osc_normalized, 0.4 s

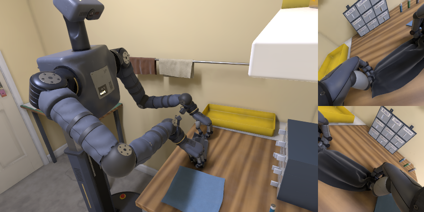R 511 21 151, 2 10 -99, 100 0 2, 0, tips 16 45 121, 21 59 125, 4 59 123, -13 57 122, -28 59 109. L 523 217 150, 1 -11 -99, -99 12 -3, 0, tips 17 -46 120, 21 -61 125, 5 -61 124, -13 -57 122, -28 -59 109. Base. Camera 608 -654 768, -32 84 -44, 95 31 -8

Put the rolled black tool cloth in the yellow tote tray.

[0.009, 0.001, 0.000, 0.000, 0.000, 0.000, 1.00, 0.003, 0.008, -0.005, 0.002, -0.013, -0.002, -0.001, -0.008, 0.000, 0.000, -0.008, 0.000, 0.000, -0.010, 0.000, -0.003, -0.002, 0.001, 0.000, 0.000, 0.000, 1.00, 0.003, -0.007, -0.002, -0.002, 0.016, -0.003, -0.001, 0.007, -0.001, 0.000, 0.007, 0.000, 0.000, 0.006, 0.000, 0.000, 0.000, 0.000]
